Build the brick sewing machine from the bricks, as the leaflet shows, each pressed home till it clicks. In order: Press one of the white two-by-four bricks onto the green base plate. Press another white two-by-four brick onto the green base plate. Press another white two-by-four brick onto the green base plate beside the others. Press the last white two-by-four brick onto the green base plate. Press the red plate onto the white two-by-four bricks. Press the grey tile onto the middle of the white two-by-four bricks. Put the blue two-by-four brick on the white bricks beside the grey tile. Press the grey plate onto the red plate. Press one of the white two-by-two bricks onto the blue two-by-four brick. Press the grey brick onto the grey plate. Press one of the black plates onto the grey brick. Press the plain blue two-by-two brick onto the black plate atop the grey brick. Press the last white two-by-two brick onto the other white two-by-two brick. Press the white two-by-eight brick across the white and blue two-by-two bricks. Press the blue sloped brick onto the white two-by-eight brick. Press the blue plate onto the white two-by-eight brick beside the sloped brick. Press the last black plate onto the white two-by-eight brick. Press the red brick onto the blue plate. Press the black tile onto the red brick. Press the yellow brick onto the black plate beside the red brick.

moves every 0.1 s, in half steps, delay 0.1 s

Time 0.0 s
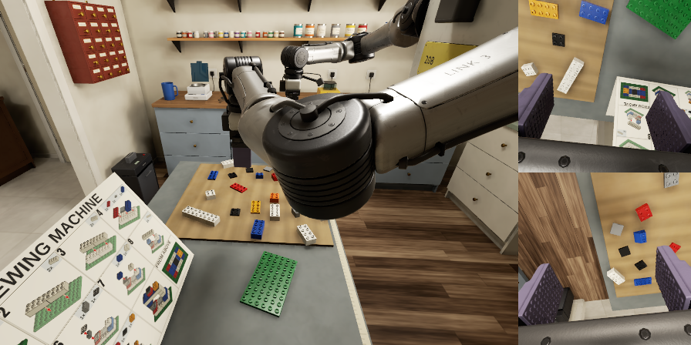C530 R529569493500600500494500400094e600519532 L490568386500600500493500400094e514530309

hold
R503506492 L494490499
R508516481500500500460 L486476498
R514532462500500500460 L475456495
R518546445500498500460 L465438494
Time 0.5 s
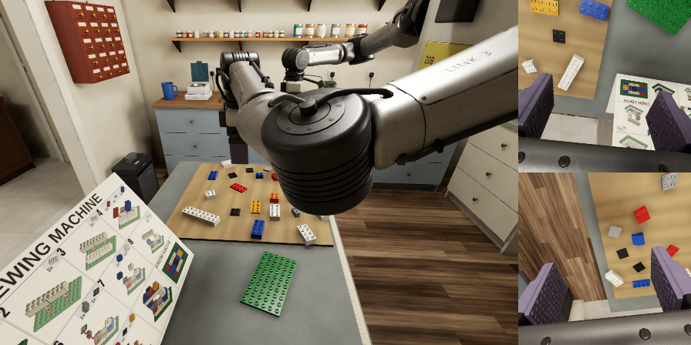C530 R530572491500600500494500400081e600520532 L488565386500600500493500400094e514528309

R524558431500498500467 L453420492
R529568422500498500500 L446408490e477426507
R530572416500496500500 L442402491e476410505
R530574414 L442400489e479402509
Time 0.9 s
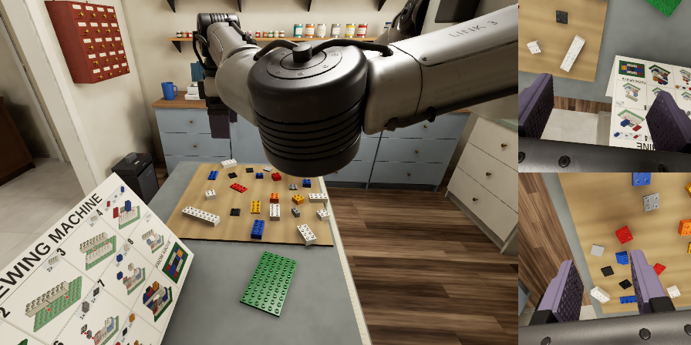C530 R536585476500600500495500400045e599532528 L478547384500600500493500400094e510518310

R530574416500498500500 L444402489e487410508
R530574416500498500500 L444404491e490420517
R530574416500496500500 L451416492e494430519
R530576418 L459428493e498432516
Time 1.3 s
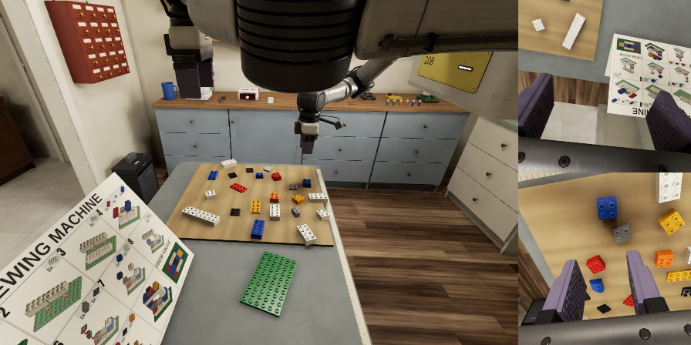C530 R541598460500600500497500400043e599549518 L467529382500600500493500400094e506499312

R529576420500496500500 L467444494
R527576422 L477460495
R524570433 L488478497
R521560445500498500500
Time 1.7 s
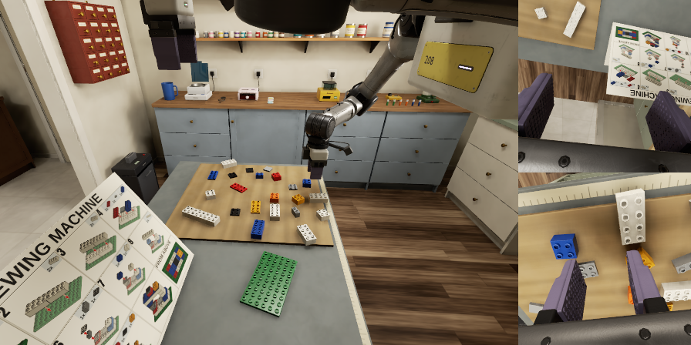C530 R547615443500600500499500400043e600563505 L460517381500600500493500400094e506488316

R515546462
R508536479
R503522492
hold
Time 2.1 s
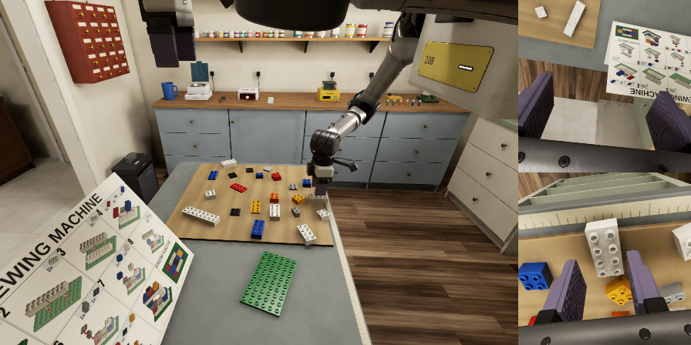C530 R550625434500600501500501400043e601570497 L459516381500600500493500400094e506488316

hold
R500500500
hold
R500502500
R500510500
R502518500
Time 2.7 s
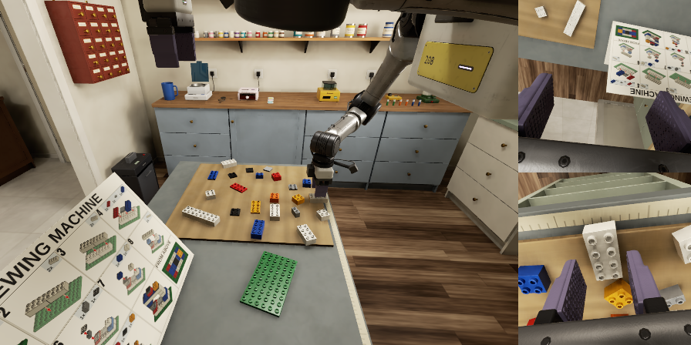C530 R550627434500600500500500400043e601570497 L459516381500600500493500400094e506488316

R502526500498500500500
R502530500
R500526500
R500518498
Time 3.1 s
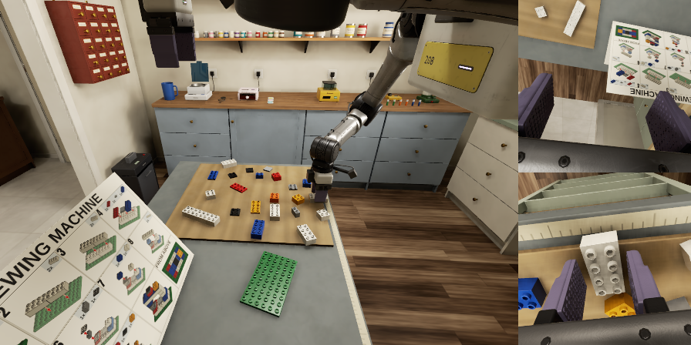C530 R551632434500600500500500400043e602571496 L459516381500600500493500400094e506488316

R500508500
hold
R500500500500502500460
R500500500500502500460
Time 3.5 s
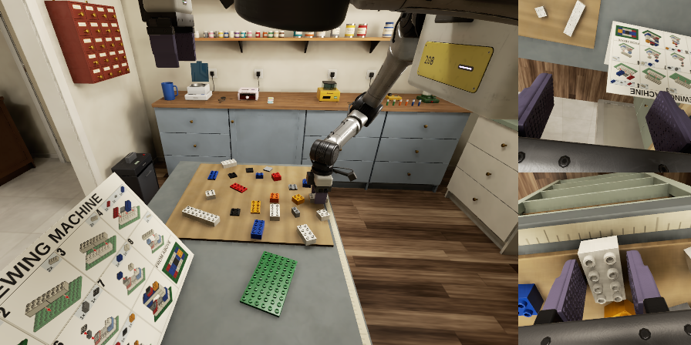C530 R551634434500600500500500400043e602571495 L459516381500600500493500400094e506488316

R500500500500500500460
hold
R500500500500500500463
hold
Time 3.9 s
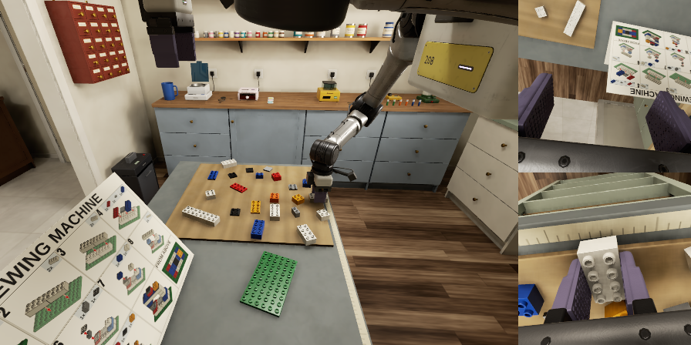C530 R551634434500600500500500400031e603572495 L459516381500600500493500400094e506488316

hold
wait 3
R500484500
R498468496500498500500
R488454481500494500500
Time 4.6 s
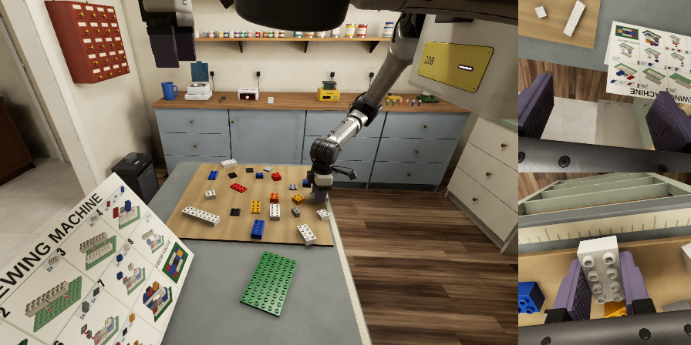C530 R551632433500600500500500400030e603571495 L459516381500600500493500400094e506488316

R475450463500490500500
R463460442500478500500
R456476433500468500500
R453488427500462500500
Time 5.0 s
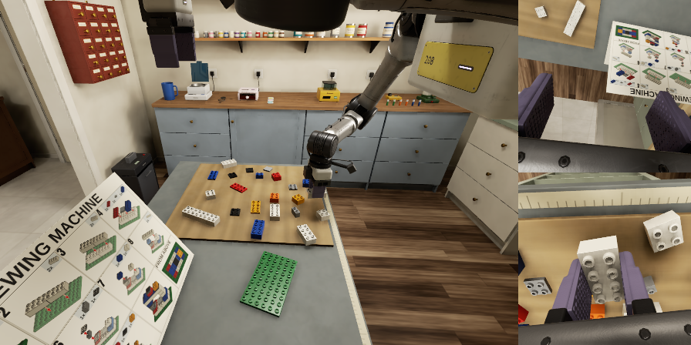C530 R545623424500600500512500401030e596573491 L459516381500600500493500400094e506488316

R453494427500462500500
R453498427500462500500
R453498429500462500500
R453500429500462500500
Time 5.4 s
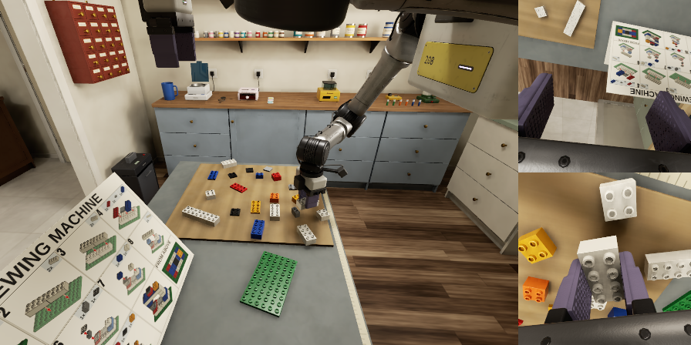C530 R535622409500600500539500408030e582576479 L459516381500600500493500400094e506488316

R455502429500464500500
R455504427500464500500
R453506427500462500500e436486439
R453508429500462500500
